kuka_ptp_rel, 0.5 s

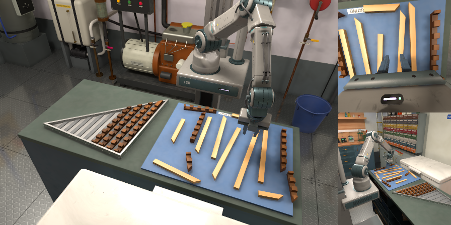R joints -46 45 -22 92 26 63 14, 476 293 83, -28 0 -96, 0 100 0, 30. Torso joints 513. Base. Camera 1286 243 791, -73 -27 -63, -35 94 0

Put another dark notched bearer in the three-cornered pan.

PTP_REL {A1 -8.08, A2 5.96, A3 -0.13, A4 -11.18, A5 1.86, A6 1.70, A7 9.22}
SET_torso({t1 1.4})
